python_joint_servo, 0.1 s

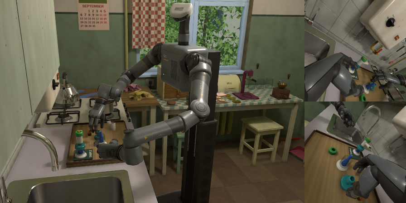R joints 36 38 -55 104 38 -54 20, 563 -10 76, 3 3 -100, 70 71 4, 59, tips 17 9 124, 27 84 125, 6 85 125, -13 41 67. L joints 25 49 -15 62 129 -71 0, 595 281 137, -24 -95 -20, -96 22 15, 35, tips 17 -11 124, 27 -81 125, 6 -44 75, -13 -40 67. Torso joints 808. Camera 864 1374 726, -39 -86 -33, -91 41 2
right.servo_j([0.625, 0.659, -0.960, 1.820, 0.660, -0.940, 0.350])
right.gripper.move(0.059)
right.move_thumb(0.017, 0.009, 0.124)
right.move_index(0.027, 0.084, 0.125)
right.move_middle(0.006, 0.085, 0.125)
right.move_ring(-0.013, 0.041, 0.067)
left.servo_j([0.442, 0.861, -0.267, 1.084, 2.250, -1.231, -0.003])
left.gripper.move(0.035)
left.move_thumb(0.017, -0.011, 0.124)
left.move_index(0.027, -0.081, 0.125)
left.move_middle(0.006, -0.044, 0.075)
left.move_ring(-0.013, -0.040, 0.067)
torso.move(0.808)

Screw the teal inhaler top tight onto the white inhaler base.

right.servo_j([0.622, 0.655, -0.964, 1.812, 0.657, -0.933, 0.346])
right.move_middle(0.006, 0.084, 0.125)
right.move_ring(-0.014, 0.041, 0.067)
left.move_middle(0.006, -0.044, 0.074)
left.move_ring(-0.013, -0.040, 0.066)
